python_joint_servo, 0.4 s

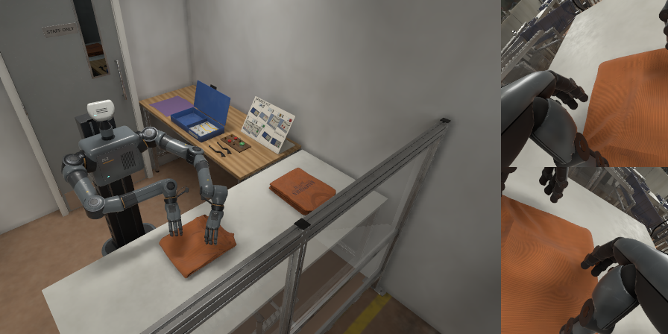R joints 72 20 -73 93 40 -102 108, 576 72 909, -2 0 -100, 89 -45 -1, 83, tips 17 -3 124, 28 96 125, 6 96 124, -17 96 121. L joints 65 45 -52 65 91 -59 -27, 734 172 910, 1 -3 -100, -62 79 -3, 83, tips 16 3 123, 28 -96 125, 6 -96 124, -17 -97 121. Torso joints 605. Base. Camera 1685 -452 2195, -59 54 -60, 66 75 2
right.servo_j([1.265, 0.353, -1.268, 1.626, 0.700, -1.787, 1.881])
right.gripper.move(0.083)
right.move_thumb(0.017, -0.003, 0.124)
right.move_index(0.028, 0.096, 0.125)
right.move_middle(0.006, 0.096, 0.124)
right.move_ring(-0.017, 0.096, 0.121)
left.servo_j([1.137, 0.783, -0.902, 1.131, 1.594, -1.033, -0.479])
left.gripper.move(0.083)
left.move_thumb(0.016, 0.003, 0.123)
left.move_index(0.028, -0.096, 0.125)
left.move_middle(0.006, -0.096, 0.124)
left.move_ring(-0.017, -0.097, 0.121)
torso.move(0.605)
base.move(0.000, 0.000, 0.000)

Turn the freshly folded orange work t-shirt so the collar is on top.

right.servo_j([1.243, 0.257, -1.301, 1.447, 0.673, -1.772, 1.977])
right.move_middle(0.006, 0.097, 0.124)
right.move_ring(-0.017, 0.097, 0.121)
left.servo_j([1.156, 0.702, -0.972, 1.023, 1.575, -0.982, -0.478])
left.move_thumb(0.017, 0.003, 0.123)
left.move_index(0.029, -0.097, 0.124)
left.move_ring(-0.018, -0.097, 0.121)
